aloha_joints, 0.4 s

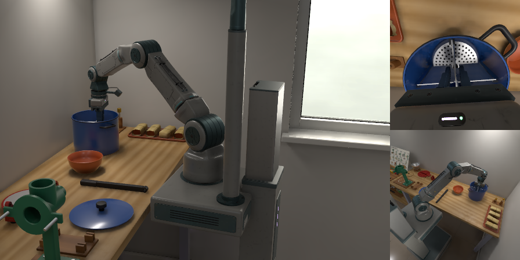R joints 26 47 -2 69 1 63 -41, 626 -286 971, 0 0 -100, -24 97 0, 20. Torso joints 537. Base. Camera -390 1454 1590, 30 -90 -31, -95 -32 1
[0.452, 0.824, -0.029, 1.212, 0.025, 1.104, -0.722, 0.19, 0.537, 0.000, 0.000, 0.000]

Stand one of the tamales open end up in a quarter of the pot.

[0.467, 0.758, -0.017, 1.192, 0.023, 1.174, -0.761, 0.19, 0.537, 0.000, 0.000, 0.000]
